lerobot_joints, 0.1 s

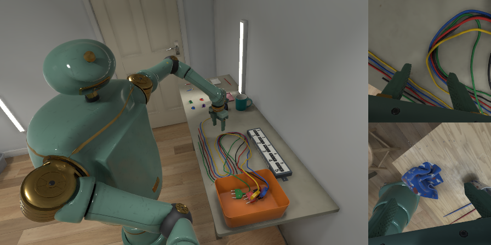R joints 55 -18 58 110 54 157 38, 387 -418 207, 0 0 -100, 0 -100 0, 110. L joints 66 87 -97 98 101 -67 81, 319 524 88, -1 0 -100, 76 -66 0, 60. Torso joints 422. Base. Camera 453 -424 839, -28 76 -59, 96 24 -14
{"right_j1.pos": 54.6, "right_j2.pos": -17.8, "right_j3.pos": 57.9, "right_j4.pos": 109.9, "right_j5.pos": 54.4, "right_j6.pos": 156.9, "right_j7.pos": 38.5, "right_grip.pos": 100, "left_j1.pos": 66.5, "left_j2.pos": 86.9, "left_j3.pos": -97.1, "left_j4.pos": 98.2, "left_j5.pos": 101.0, "left_j6.pos": -66.6, "left_j7.pos": 80.9, "left_grip.pos": 55, "t1.pos": 421.7, "forward.pos": 0.0, "left.pos": 0.0, "turn_left.pos": 0.0}

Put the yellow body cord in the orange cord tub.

{"right_j1.pos": 54.7, "right_j2.pos": -17.8, "right_j3.pos": 58.0, "right_j4.pos": 110.0, "right_j5.pos": 54.4, "right_j6.pos": 156.9, "right_j7.pos": 38.4, "right_grip.pos": 100, "left_j1.pos": 64.8, "left_j2.pos": 84.1, "left_j3.pos": -97.8, "left_j4.pos": 93.8, "left_j5.pos": 100.9, "left_j6.pos": -63.4, "left_j7.pos": 86.4, "left_grip.pos": 49, "t1.pos": 421.7, "forward.pos": 0.1, "left.pos": -0.1, "turn_left.pos": 0.0}
